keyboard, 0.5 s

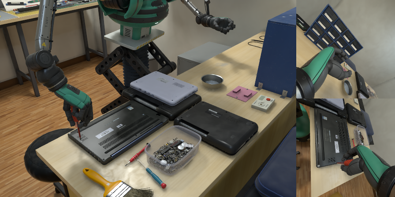R -230 485 673, -16 98 -11, 98 17 11, 10, tips 16 32 124, 24 58 125, 6 56 125, -10 43 56, -22 42 51. L 365 377 1313, -19 2 -98, -98 3 20, 42, tips 15 -18 124, 23 -75 126, 6 -75 125, -10 -40 66, -21 -39 60. Base. Camera 584, -1 51 86, 100 2 0

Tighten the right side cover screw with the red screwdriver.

R> w3 k1 q58 l1 x9
